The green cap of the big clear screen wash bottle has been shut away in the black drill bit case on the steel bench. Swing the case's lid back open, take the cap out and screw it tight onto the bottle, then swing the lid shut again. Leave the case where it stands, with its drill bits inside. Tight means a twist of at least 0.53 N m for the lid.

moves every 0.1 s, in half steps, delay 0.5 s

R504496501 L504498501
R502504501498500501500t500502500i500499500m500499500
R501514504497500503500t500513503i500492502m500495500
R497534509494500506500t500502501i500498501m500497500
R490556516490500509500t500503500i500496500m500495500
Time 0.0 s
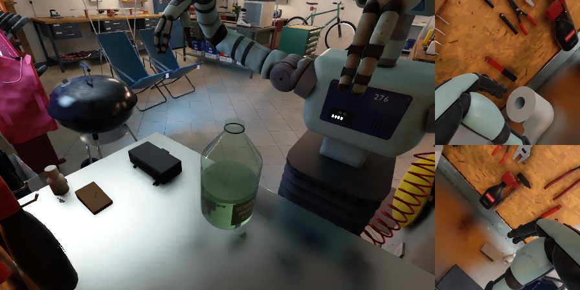C534 R476530406500600500439500421081t513490603i518589604m503590605e502533479 L543518318500600500561500579081t513510603i518411604m503411605e626496313

R486576521486500510500t500502500i500496500m500495500
R484590524485500513500t500504500m500495500
R484596524483500514500t500504500i500496500m500495500
R484598522483500514500t500504500i500496500m500495500e537660491
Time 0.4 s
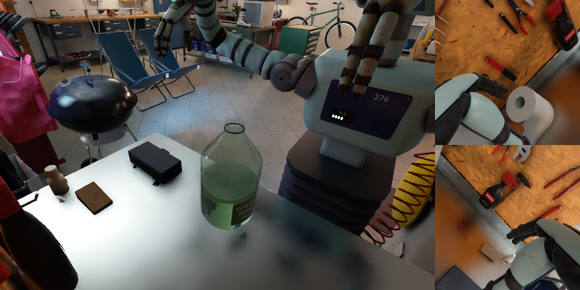C534 R475535407498600497439496421076t513497605i518584606m503586605e502539481 L543518318500600500561500579081t513510603i518411604m503411605e626496313

R484596522483500514500t500503500i500496500m500495500e550658472
R484598522483500514500t500504500i500496500m500495500e564652457
R482598522483502514500i500496500m500495500e577642443
R482598524483502514500t500504500i500496500m500495500e585626430
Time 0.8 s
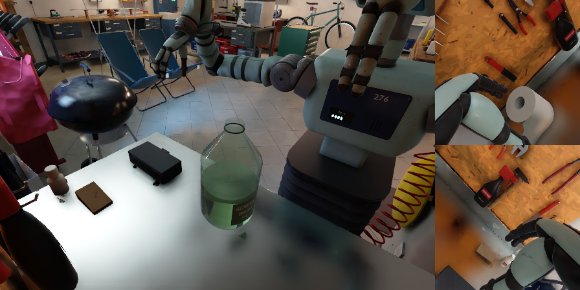C534 R470555411488598485440481423069t513499605i518580606m503581605e504569485 L543518318500600500561500579081t513510603i518411604m503411605e626496313

R482598524485500513500t500503500i500496500m500495500e589604420
R482600522485500513500t500503500i500496500m500495500e585582417
R484594522485500513500t500503500i500496500e576560426
R487582519487502512500t500503500i500497500e561540439
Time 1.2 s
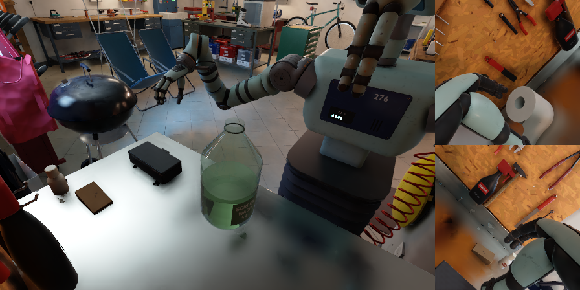C534 R465577416478593471442464427059t513503605i518575606m503575605e519603475 L543518318500600500561500579081t513510603i518411604m503411605e626496313

R490562514490502509500t500503500i500498500e541524456
R495540510495500506500t500504500i500497500m500498500e521512473
R498518507499500502500t501515499i500490499m500494499e509506487
Rt500501500i500500499m500499500e503502495
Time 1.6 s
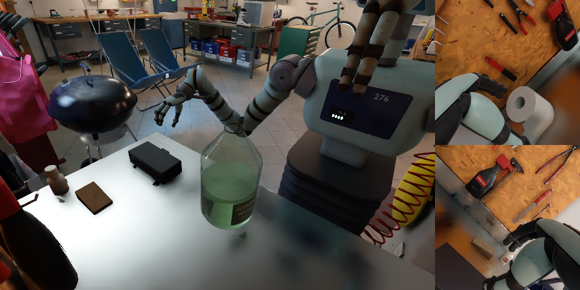C534 R460599421469586459447449432051t513506605i518570605m504569605e538622458 L543518318500600500561500579081t513510603i518411604m503411605e626496313

Rt500499500i500502500m500501500
R504496499
Rm500502500
Ri500501500
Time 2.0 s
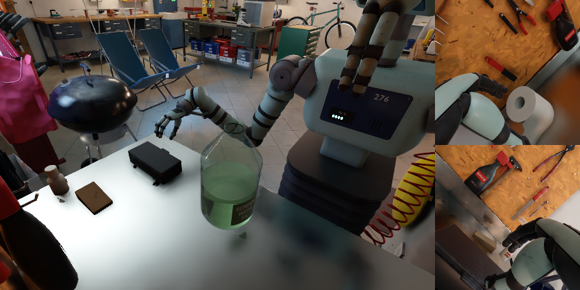C534 R458610423465582455449443436042t513512605i518566605m504567605e544626452 L543518318500600500561500579081t513510603i518411604m503411605e626496313

hold
R504492501
R504490501
hold
